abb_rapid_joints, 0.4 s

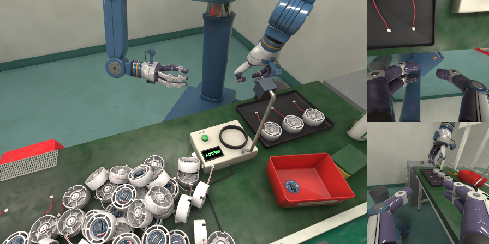R joints 99 -11 74 77 -88 -77, 480 73 123, -37 92 -14, 90 39 18, 63, tips 0 -41 145, 12 39 147, -12 40 147. L joints 143 36 118 -31 -36 137, 416 289 123, -14 -23 -96, 64 -76 9, 29, tips 0 23 130, 12 -23 131, -12 -22 130. Torso joints 709. Camera 987 343 527, -58 -32 -75, -45 89 -4
T_ROB_R: MoveAbsJ [99.0,-10.8,73.7,77.3,-88.4,-77.2], vmax, fine, tool0;
T_ROB_R: g_MoveTo 63.1;
T_ROB_R: Set_thumb [0.0,-40.9,145.3];
T_ROB_R: Set_index [11.5,38.8,146.8];
T_ROB_R: Set_middle [-11.5,39.9,147.0];
T_ROB_L: MoveAbsJ [143.1,35.8,117.7,-31.4,-36.0,136.7], vmax, fine, tool0;
T_ROB_L: g_MoveTo 28.6;
T_ROB_L: Set_thumb [0.0,23.2,129.6];
T_ROB_L: Set_index [11.5,-22.8,130.9];
T_ROB_L: Set_middle [-11.5,-22.1,130.4];
Set_torso [709.5];

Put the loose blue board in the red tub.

Stop;
